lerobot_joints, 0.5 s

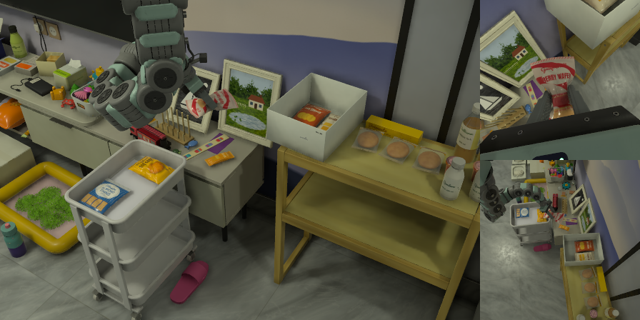R joints -58 -1 -29 34 -80 -28 33, 419 225 852, 49 -12 -86, -28 -96 -2, 36. Torso joints 341. Base. Camera -508 -979 1843, 51 58 -64, 74 -67 -2
{"j1.pos": -58.0, "j2.pos": -0.7, "j3.pos": -28.9, "j4.pos": 33.7, "j5.pos": -80.3, "j6.pos": -28.1, "j7.pos": 32.9, "grip.pos": 33, "t1.pos": 341.2, "forward.pos": 0.0, "left.pos": 0.0, "turn_left.pos": 0.0}

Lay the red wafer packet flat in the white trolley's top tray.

{"j1.pos": -69.8, "j2.pos": -3.5, "j3.pos": -29.7, "j4.pos": 30.4, "j5.pos": -80.0, "j6.pos": -25.3, "j7.pos": 49.5, "grip.pos": 32, "t1.pos": 340.9, "forward.pos": -0.1, "left.pos": -0.1, "turn_left.pos": 0.0}
